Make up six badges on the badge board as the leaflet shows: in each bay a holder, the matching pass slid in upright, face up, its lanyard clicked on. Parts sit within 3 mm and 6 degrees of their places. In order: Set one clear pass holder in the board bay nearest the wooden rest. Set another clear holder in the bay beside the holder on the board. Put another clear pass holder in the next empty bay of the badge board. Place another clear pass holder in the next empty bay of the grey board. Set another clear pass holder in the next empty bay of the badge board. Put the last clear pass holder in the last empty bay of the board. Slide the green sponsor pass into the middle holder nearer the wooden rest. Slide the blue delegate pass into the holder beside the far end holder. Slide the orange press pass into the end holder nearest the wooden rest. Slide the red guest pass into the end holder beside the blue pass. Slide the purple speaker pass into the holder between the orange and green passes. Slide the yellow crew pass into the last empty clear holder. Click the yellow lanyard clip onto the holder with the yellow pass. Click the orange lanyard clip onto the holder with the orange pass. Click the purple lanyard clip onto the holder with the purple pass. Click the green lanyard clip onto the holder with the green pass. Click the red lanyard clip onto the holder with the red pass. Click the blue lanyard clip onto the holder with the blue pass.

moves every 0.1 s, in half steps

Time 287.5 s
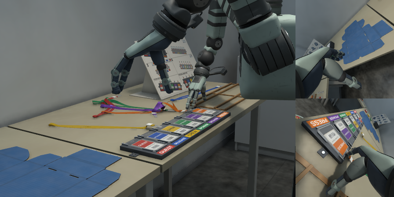C514 R550598627502600504443505418080t511477597i511584605m504620594r492534555e574483637 L497536429500600499598500480080t513510603i518411604m503410605r489410602e539459472

R515504479500496497500i503498501
R516504481i503501501
hold
R515504484i503507499
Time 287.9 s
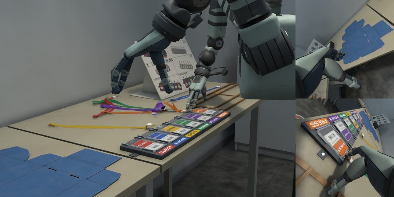C514 R551598626501600505443504418080t511477597i509581606m504620594r492534555e575482637 L497536429500600499598500480080t513510603i518411604m503410605r489410602e539459472

R509492486i503506499
R503482488
R503482488i503507499
Ri503505499
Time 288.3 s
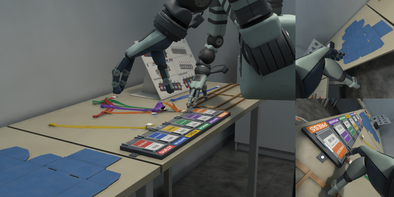C514 R551596624503600504444505417080t511477597i512587604m504620594r492534555e574480635 L497536429499600500598501480080t513510603i518411604m503410605r489410602e539459472

R498498501i503503500
Ri504501500
Ri504499501
Ri503499501
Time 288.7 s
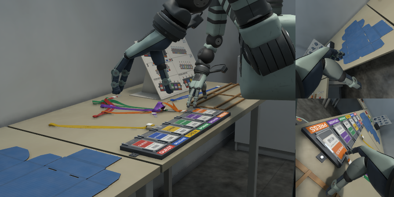C514 R551596625503600504445505417080t511477597i516590604m504620594r492534555e574480635 L497536429500600500598500480080t513510603i518411604m503410605r489410602e539460472

hold
R503498500i501500500
hold
hold
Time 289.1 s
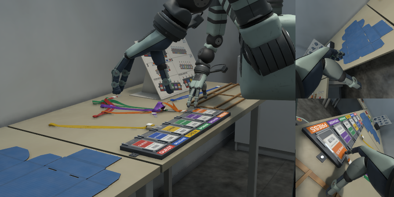C514 R551595625503600504445505417080t511477597i518589604m504620594r492534555e574480635 L497536429499600500598500480080t513510603i518411604m503410605r489410602e539460472

hold
R495498514
R487500527
R489512526
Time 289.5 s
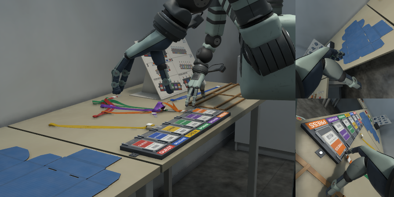C514 R549596628503600505445505417080t511477597i518589604m504620594r492534555e574481635 L497536429499600500598500480080t513510603i518411604m503410605r489410602e539460472

R495520516
R500516507
hold
R502500499
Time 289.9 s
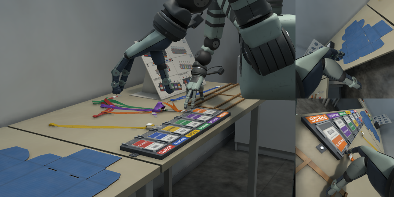C514 R549598630503600504445505417080t511477597i518590604m504620594r492534555e573484637 L497536429499600500598500480080t513510603i518411604m503410605r489410602e539460472

Ri499497501
R503500498
R511500492
R521500485i499497501
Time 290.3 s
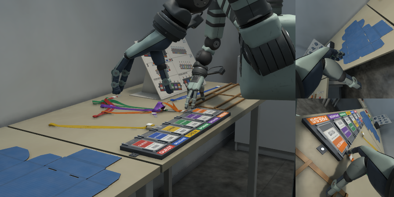C514 R550598629503600504445505417080t511477597i516588604m504620594r492534555e574484637 L497536429500600500598500480080t513510603i518411604m503410605r489410602e539460472

R520502483i501497501
R514502482
R512504479i503498501
R513504478i503498501
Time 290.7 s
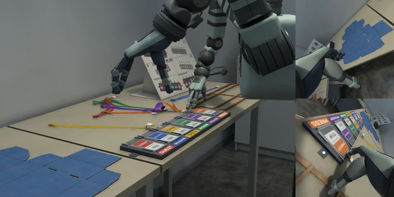C514 R551598627501600505444505417080t511477597i509584605m504620594r492534555e574483637 L497536429500600499598500480080t513510603i518411604m503410605r489410602e539459472

R515504479i503500501
R516504481i503503500
R517504483i503507499
R517502483
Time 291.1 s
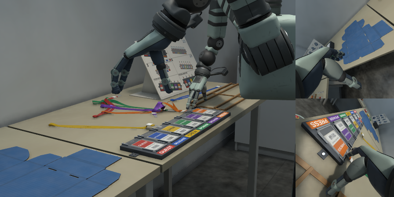C514 R551598626501600505443505418080t511477597i509582605m504620594r492534555e574482637 L497536429500600499598500480080t513510603i518411604m503410605r489410602e539459472

R511492484
R504480485
R502480489
Ri503504499
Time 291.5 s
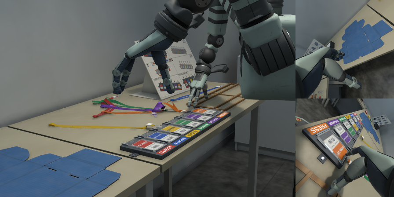C514 R552595624503600504444505417080t511477597i512587604m504620594r492534555e574480635 L497536428499600500598501480080t513510603i518411604m503410605r489410602e539459472

Ri503503500
Ri504502500
Ri504500500
Ri503499501
